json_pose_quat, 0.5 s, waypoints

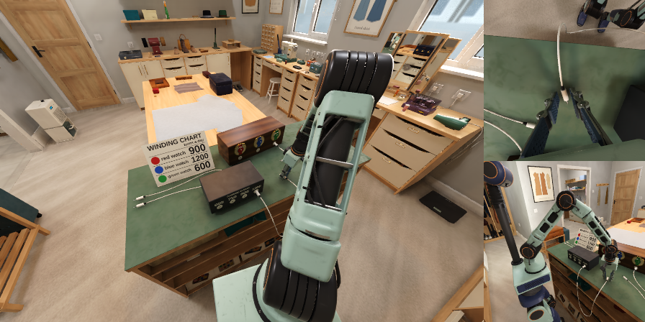R 467 -245 923, 14 8 -99, -50 87 0, 28. Camera -1 113 1558, 69 -19 -70, -27 -96 0
{"arm": {"position": [0.467, -0.245, 0.923], "rotation": [0.078, -0.255, 0.963, 0.022], "gripper": 0.028}}

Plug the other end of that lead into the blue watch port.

{"arm": {"position": [0.467, -0.245, 0.922], "gripper": 0.018}}
